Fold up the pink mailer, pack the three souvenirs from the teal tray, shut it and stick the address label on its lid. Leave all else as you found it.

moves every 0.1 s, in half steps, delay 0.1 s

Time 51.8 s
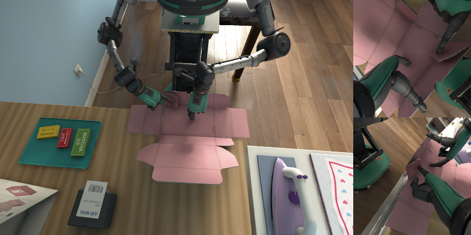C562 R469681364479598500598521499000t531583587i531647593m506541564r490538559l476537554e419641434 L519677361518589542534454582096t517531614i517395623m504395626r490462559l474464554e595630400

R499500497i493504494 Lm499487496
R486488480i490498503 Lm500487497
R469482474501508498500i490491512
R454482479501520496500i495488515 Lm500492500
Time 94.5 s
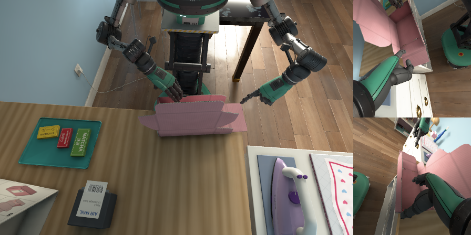C562 R492659363501600501594500465090t515495625i521598626m504602625r487602621l472602604e421640430 L590659358524597507593475528000t532417588i527357597m505460564r490462559l479462554e617637434

R555520437497490501500t500511500i500489500m500488500r500488500
R546530449497490501500t500503500i500498500m500488500r500489500l500494503
R532546465t500503500i500497500m500495500r500494500l500492503
R518564481498498499500m500496500r500496500l500495502
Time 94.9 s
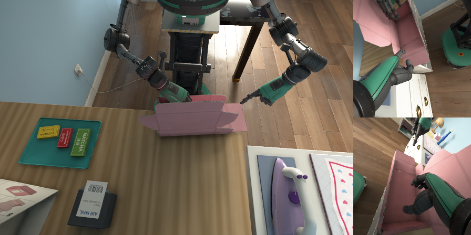C562 R501664352499600501596501471069t515505625i521589626m504589625r487589621l472594607e430640421 L591659358523597507593475528000t532417588i527357597m505460564r490462559l479462554e617637434

R505580493t500511500i500495500m500499500l500496501
R500586500t500500499i500500499m500498500
R500580500t500508500i500495500m500496500
R500550500t500496500i500501500m500499500
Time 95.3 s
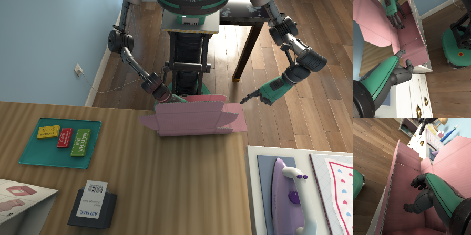C562 R503681351500600500596500472060t515510624i521585625m504587625r487586621l473588609e433642423 L590659358523597507593475528000t532417588i527357597m505460564r490462559l479462554e617637434

R500518500
hold
Ri500502500m500502500
Ri500502500
R499504502
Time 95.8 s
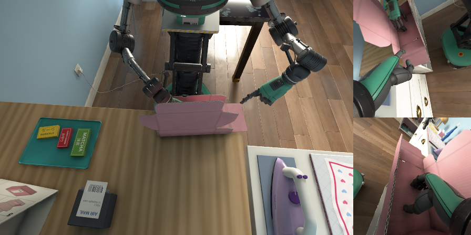C562 R503685351500600500596500471062t515508625i521585626m504585625r487586621l472588609e434644424 L590659358523597507593475528000t532417588i527357597m505460564r490462559l479462554e617637434

R499506502i500502500
R499508502i500503500m500502501
hold
R500510500i501503500
Rt500499499m500502500
R497510501
